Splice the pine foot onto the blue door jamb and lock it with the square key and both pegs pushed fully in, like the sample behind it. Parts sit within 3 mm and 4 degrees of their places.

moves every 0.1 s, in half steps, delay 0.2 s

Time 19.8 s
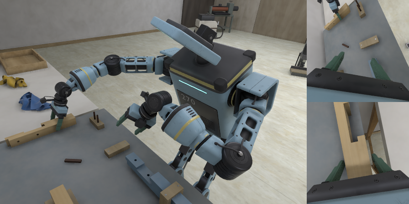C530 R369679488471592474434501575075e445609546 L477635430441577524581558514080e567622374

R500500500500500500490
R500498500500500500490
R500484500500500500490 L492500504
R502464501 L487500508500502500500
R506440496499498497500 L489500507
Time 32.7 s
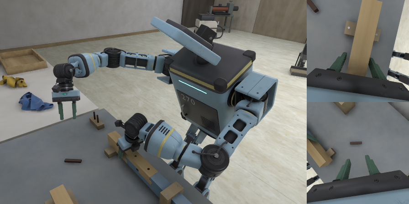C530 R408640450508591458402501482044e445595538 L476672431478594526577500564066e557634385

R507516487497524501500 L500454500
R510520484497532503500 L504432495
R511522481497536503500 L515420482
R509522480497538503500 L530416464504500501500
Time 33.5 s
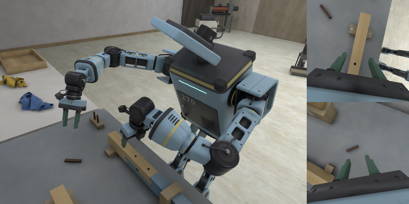C530 R411647444487589457403498524044e445594540 L483647423477593527577500564066e559624379

R510524482497538501500 L556514433506500502500
R511524481497538501500 L551548440506500502500
R510524482497538503500 L545570446503500503500
R510524482497538503500 L541578451503500503500
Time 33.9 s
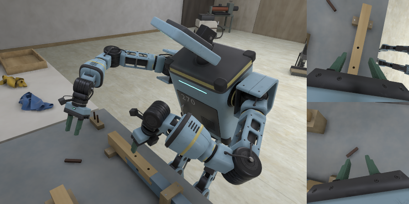C530 R413653440474588460413497550044e446593537 L494645410474592530577500564066e573624371

R512524485497538503500 L534574459
R512524485497538503500e506496460 L525566471502500501500
R510524482497538503500 L517558481
R510522482497538501500 L514556486
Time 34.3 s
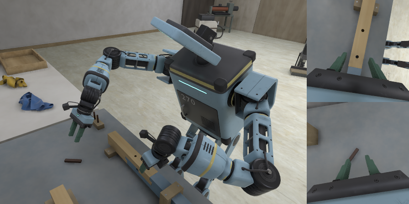C530 R416658437462587467431497572044e446593530 L502660400473591532577500564066e588632367

R512526485497538501500 L510550489
R512524485497538503500 L505540491
R514524486497538503500 L504526495
R514524486497538503500 L503512499
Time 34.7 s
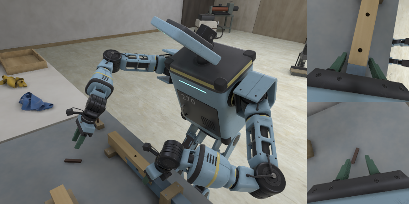C530 R418663433453586478454498589044e448594520 L505671397473591532577500564066e594636368

R514524486497538503500
R514524484497538501500e520514443
R514522486499534502500
R510516489499528502500
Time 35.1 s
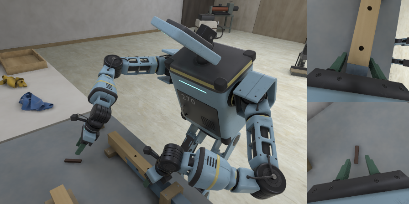C530 R421668430447584490481499598044e451598510 L505674397473591532577500564066e595638368

R506510494499518502500
hold
hold
hold
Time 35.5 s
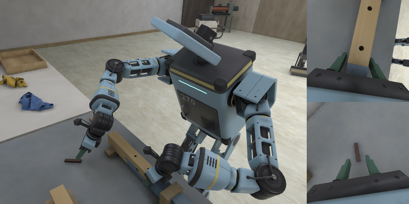C530 R423672428445584500499500600044e455600501 L505674397473591532576500564066e595638368

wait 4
L500502500
hold
hold
hold
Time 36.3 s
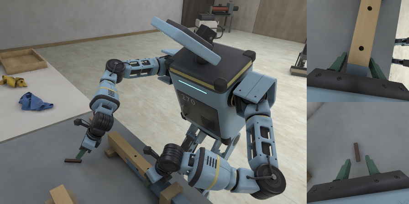C530 R423672428445584499499500600044e455600501 L505674397473591532576500564066e595638368

R499512497498502499492
R497526497498504499500
R497534497500506500500
R499534497
R501532498
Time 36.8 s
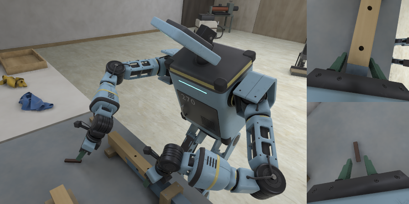C530 R422675428446584500501500600036e455602500 L505674397473591532576500564066e595638368

R500526500
R500518500
R500512500
R501506498
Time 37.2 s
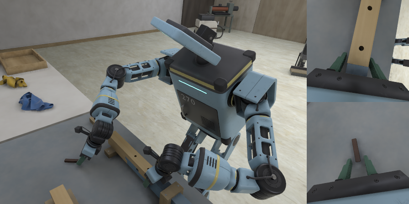C530 R422682428446584501502500600036e456607498 L505674397473591532576500564066e595638368

R500504500
hold
hold
R500504500500500500464 L498500499500500500460
L498500499500500500460
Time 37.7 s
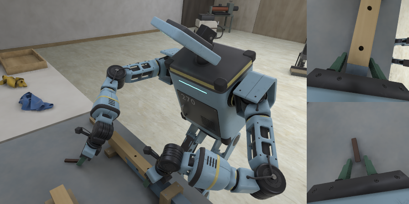C530 R422682427445584501502500600036e456607498 L505674397473591532576500564066e595638368

L500500500500500500460
L502500501500500500460
L502500501500500500490
L502500501500500500490
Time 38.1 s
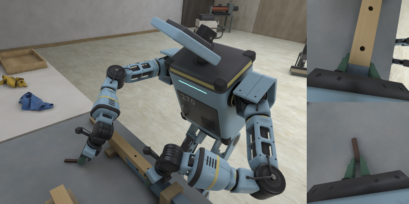C530 R422682427445584500502501600014e456607498 L505674396473591532576500565044e595638368

R499496502 L500500500500500500490
R499480502 L498500499
R508458501
R524446504500496500500
R548448515500490500500e488452528
R573452522501484498500e488448534
